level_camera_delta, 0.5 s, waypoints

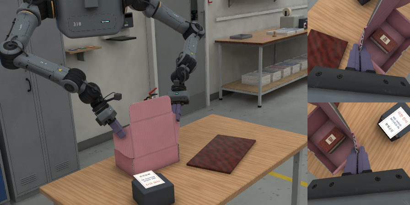R -160 529 1373, 56 82 -10, -4 -9 -100, 6. L 66 530 1527, -16 77 -62, -94 8 34, 6. Base. Camera 1502, -2 28 96, 100 6 0

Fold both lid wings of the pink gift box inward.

R501503522498549489494 L478507507490451501494 B500500500
